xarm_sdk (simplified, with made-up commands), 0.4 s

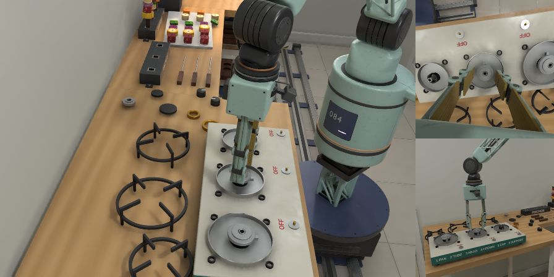R 818 163 111, 0 0 -100, 85 53 0, 59. Base. Camera 1406 683 743, -54 -60 -59, -77 63 7
arm.set_servo_cartesian([818.0, 162.6, 111.0, 180.0, 0.0, 122.0])
arm.set_gripper_position(284)
base.move(0.0, 0.0, 0.0)

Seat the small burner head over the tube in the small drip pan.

arm.set_servo_cartesian([817.7, 99.6, 134.0, 179.9, 0.2, 119.5])
arm.set_gripper_position(246)
base.move(0.0, 0.1, 0.0)
